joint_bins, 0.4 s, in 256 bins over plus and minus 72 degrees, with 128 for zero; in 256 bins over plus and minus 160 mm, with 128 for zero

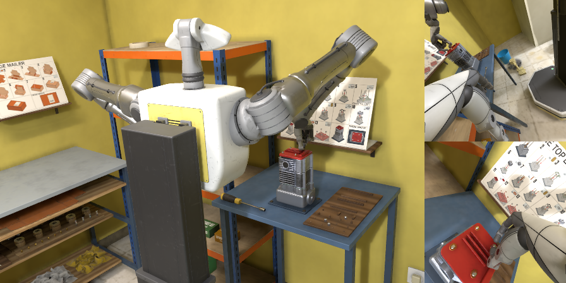R joints 109 42 -127 120 43 -47 111, 615 -68 239, -4 -10 -99, 98 21 -6, 4, tips 17 36 122, 19 67 124, 7 47 80, -11 43 71. L joints 17 102 -67 141 81 -16 -36, 312 360 116, 0 0 -100, -30 95 0, 74, tips 9 10 133, 16 -112 134, 6 -47 81, -11 -43 72. Torso joints 874. Base. Camera -827 -788 817, 73 61 -31, 62 -78 -8

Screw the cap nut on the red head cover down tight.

128 128 128 128 128 128 128 0 129 132 128 129 123 128 128 128 128 128 128 128 128 128 128 128 128 128 128 182 128 128 128 128 128 128 128 128 128 128 128 128 128 128 128 128
